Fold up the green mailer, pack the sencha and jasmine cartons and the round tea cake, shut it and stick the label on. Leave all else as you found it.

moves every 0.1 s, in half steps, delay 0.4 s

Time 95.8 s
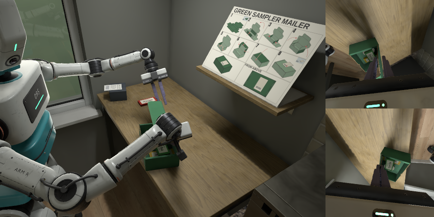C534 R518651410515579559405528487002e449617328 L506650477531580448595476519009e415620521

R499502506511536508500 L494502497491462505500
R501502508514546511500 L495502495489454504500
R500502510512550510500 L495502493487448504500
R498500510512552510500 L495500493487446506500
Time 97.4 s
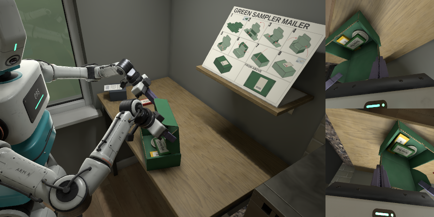C534 R516650415557577529452503588002e448619329 L505650473566575494514496599002e409629524

R467526492510510455500 L467520490505488462500e464540518
R467530490509502449500 L467526494508498457500e449546525
R469534490506498446500 L466532496510504453500e440550528
R472536489505496448500 L468532496512504455500e443546522
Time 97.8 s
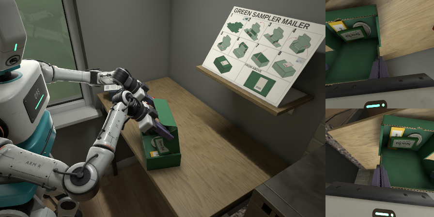C534 R514651418569572511486499599002e451621339 L504651470570570517476500597002e415633514

R475536490505496450500 L474532497512504455500
R477536490504496454500 L476530498511504459500
R483530493502498464500 L482526499510504467500
R489522494501500474522 L488520498506502477522
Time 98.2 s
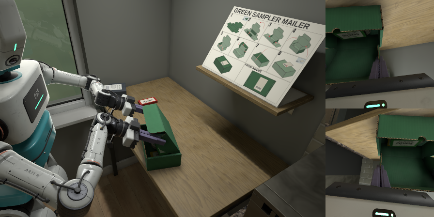C534 R506656416590542513488495599002e446632333 L496657468589540523473504596002e404643520

R496514497500500486500
L498502500500500498500
hold
L500502500
